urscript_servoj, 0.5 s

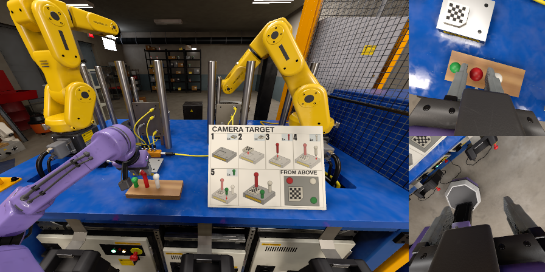R joints 170 30 35 77 22 -140 77, 430 -270 1196, 0 0 -100, 1 -100 0, 94. L joints 149 96 66 130 -49 -134 107, 405 421 1006, 44 23 -87, 47 -89 0, 34. Torso joints 606. Base. Camera 134 39 1353, 82 38 -44, 42 -91 0
servoj([2.9629, 0.5288, 0.6152, 1.3447, 0.3758, -2.4462, 1.3404]) # right
rq_move(0) # right
servoj([2.6040, 1.6734, 1.1520, 2.2639, -0.8493, -2.3399, 1.8620]) # left
rq_move(162) # left
set_torso([0.606])
set_base([0.000, 0.000, 0.0000])

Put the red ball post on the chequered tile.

servoj([2.5675, 1.6952, 1.1487, 2.2777, -0.9214, -2.2848, 1.8203]) # left
rq_move(254) # left
set_base([0.000, 0.000, -0.0001])
